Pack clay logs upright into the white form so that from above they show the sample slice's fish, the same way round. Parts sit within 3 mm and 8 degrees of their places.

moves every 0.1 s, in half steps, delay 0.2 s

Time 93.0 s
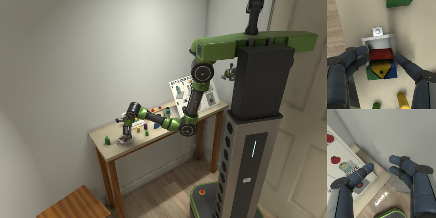C531 R621679661512564576599500484028t500477645i512522647m488522647e655704559 L429730552472594481463507593053t500535645i512466647m488466647e533702537

L508500501474500542500
L508500501476500543500
L508502501474500542500
L508502501474500544500
L508502501474500544500
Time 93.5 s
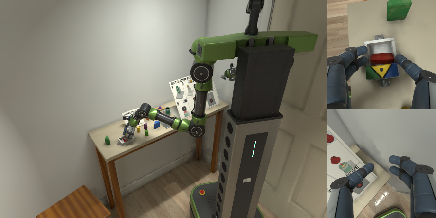C531 R621679661512564576599500484028t500477645i512522647m488522647e655704559 L429729552447578466460512591053t500535645i512466647m488466647e548704535

L508504501477502541500
L508504503479502537500
L506504503482502531500
L504502501488500524500
L502500500491500515500
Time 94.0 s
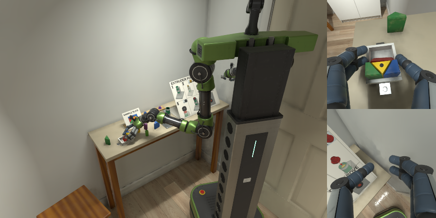C531 R621679661512564576599500484028t500477645i512522647m488522647e655704559 L430729552428553455456515589053t500535645i512466647m488466647e558703531

hold
hold
L502500498500500502500
hold
hold
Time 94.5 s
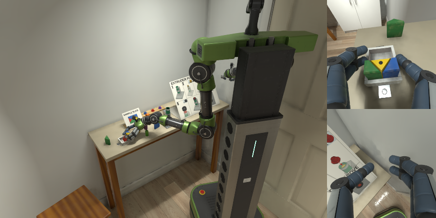C531 R621679661512564576599500484028t500477645i512522647m488522647e655704559 L430730552423543452454516588053t500535645i512466647m488466647e561703530

hold
L500500498498502502500t500499500i500501500m500501500
L500502500t500496500i500503500m500503500
L500504498498502502500t500499500i500501500m500501500
Lt500497500i500503500m500503500
L502502498t500501500i500500499m500501500
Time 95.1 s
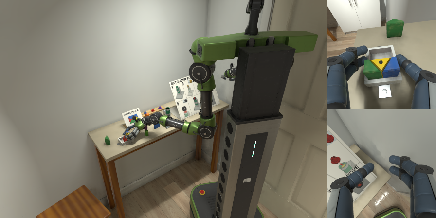C531 R621679661512564576599500484028t500477645i512522647m488522647e655704559 L430730552422541452455516588051t500534645i512467647m488466647e561703530

L502502498i500500499m500500499
Lt500501500i500499500m500499500
hold
hold
Lt500499500i500501500m500501500
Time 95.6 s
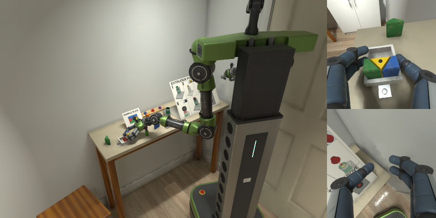C531 R621679661512564576599500484028t500477645i512522647m488522647e655704559 L430731553422541452455517588049t500534645i512467646m488467647e561703530

Lt500496500i500503500m500503500
hold
Lt500496500i500503500m500503500
Lt500496499i500503499m500504499
hold
Lt500496499
Li500501500
hold
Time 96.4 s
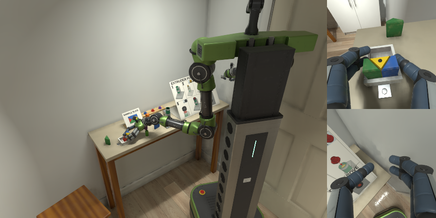C531 R621679661512564576599500484028t500477645i512522647m488522647e655704559 L430731553422541452455517588043t500531645i512472646m488469646e561703530

hold
L501494496
L499488494
L499484494
L497482493i500501500m500503500
L497480493t500502501i500499501m500499501
L495478493m500499501
L495478493
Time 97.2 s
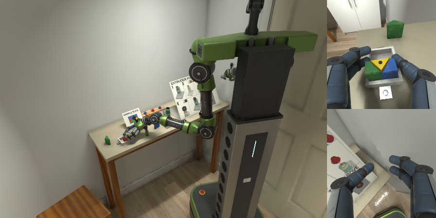C531 R621679661512564576599500484028t500477645i512522647m488522647e655704559 L430729552422541452455517588038t500528645i512472646m488472646e561703530

hold
hold
hold
hold
Lt500505500i500495500m500495500
